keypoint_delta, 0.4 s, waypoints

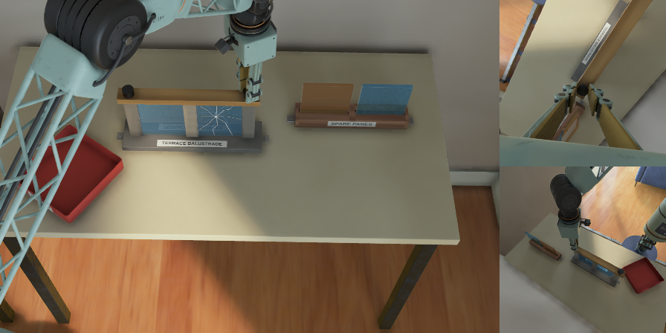R 14 1389 1077, 0 100 0, -41 0 91, 29. Camera 1614, 1 85 52, 100 -1 0

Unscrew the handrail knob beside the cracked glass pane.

R500500500517500525484500474
